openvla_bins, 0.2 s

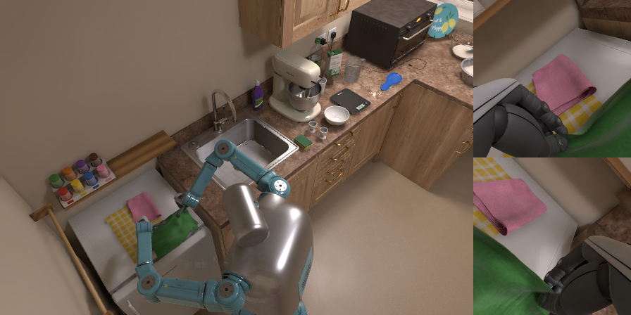R -281 266 1768, 4 64 77, -63 -58 51, 0, tips 14 40 123, 21 55 125, 5 55 125. L -430 357 1688, 14 57 81, 63 58 -52, 0, tips 15 -39 124, 23 -50 125, 5 -50 125. Base. Camera 2399, -6 -66 -75

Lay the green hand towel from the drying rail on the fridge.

122 129 143 128 128 128 1 128 128 128 128 128 128 128 128 128 121 129 142 128 128 128 0 128 128 128 128 128 128 128 128 128 128 128 128
